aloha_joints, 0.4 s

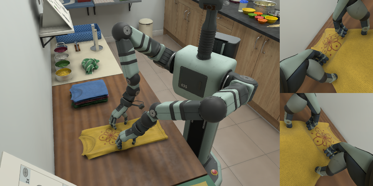R joints 136 20 15 140 30 40 17, 413 -223 15, 4 8 -100, 96 -27 2, 47, tips 13 9 104, 18 70 105, 4 67 105, -10 67 102. L joints 105 4 63 96 35 14 -39, 475 -110 15, -5 -7 -100, -75 66 -1, 47, tips 12 -9 104, 18 -69 105, 4 -69 105, -10 -70 102. Torso joints 648. Base. Camera 938 401 835, -59 -54 -60, -67 74 0
[1.839, 0.071, 1.094, 1.680, 0.611, 0.247, -0.678, 0.59, 0.012, -0.009, 0.104, 0.018, -0.069, 0.105, 0.004, -0.069, 0.105, -0.010, -0.070, 0.102, 2.377, 0.350, 0.255, 2.448, 0.522, 0.702, 0.299, 0.59, 0.013, 0.009, 0.104, 0.018, 0.070, 0.105, 0.004, 0.067, 0.105, -0.010, 0.067, 0.102, 0.648, 0.000, 0.000, 0.000]

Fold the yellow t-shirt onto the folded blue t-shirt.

[1.835, 0.070, 1.091, 1.680, 0.609, 0.248, -0.680, 0.00, 0.016, -0.049, 0.092, 0.017, -0.045, 0.101, 0.004, -0.055, 0.103, -0.010, -0.060, 0.102, 2.368, 0.350, 0.254, 2.448, 0.520, 0.707, 0.298, 0.00, 0.016, 0.049, 0.093, 0.017, 0.046, 0.101, 0.004, 0.054, 0.103, -0.010, 0.060, 0.102, 0.647, 0.000, 0.000, 0.000]
